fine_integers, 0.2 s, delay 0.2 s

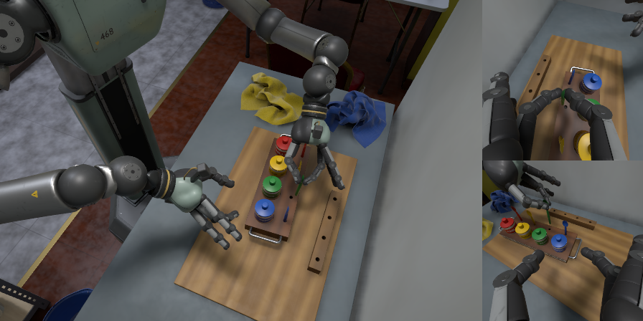R 526 -129 999, 60 57 -57, 70 -72 2, 59, tips 0 -39 145, 23 103 129, 0 38 147, -23 102 129. L 626 33 970, 33 -69 -65, -90 -44 0, 0, tips 0 10 145, 23 -88 141, 0 -7 147, -23 -85 143. Base. Camera 751 -401 1664, -33 46 -83, 81 59 1
52594,-12890,99856,-23282,-9534,-12351,5920,0,-3938,14514,2303,10263,12914,0,3752,14655,-2303,10239,12925,62617,3289,97004,21250,-13256,9828,0,0,1014,14474,2303,-8770,14081,0,-740,14658,-2303,-8453,14259,0,0,0

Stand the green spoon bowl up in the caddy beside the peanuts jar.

52614,-12896,99842,-23287,-9531,-12348,5957,0,-3981,14517,2303,10279,12948,0,3707,14656,-2303,10246,12918,61046,3070,95946,21105,-13419,9744,0,0,148,14184,2303,-8747,14096,0,564,13989,-2303,-8507,14192,5,-6,-3
